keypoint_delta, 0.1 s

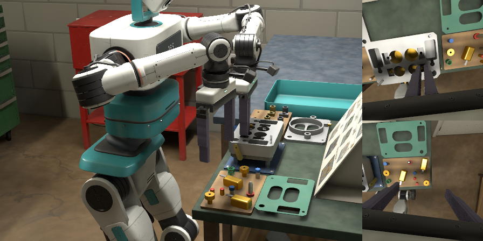R 69 625 1340, 0 100 0, -50 0 -87, 128. L 162 686 1579, 0 100 0, -32 0 -95, 9. Base. Camera 794, -1 38 92, 100 4 0

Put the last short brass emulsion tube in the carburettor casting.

R500500500 L500506500502500508497500492 B500500500
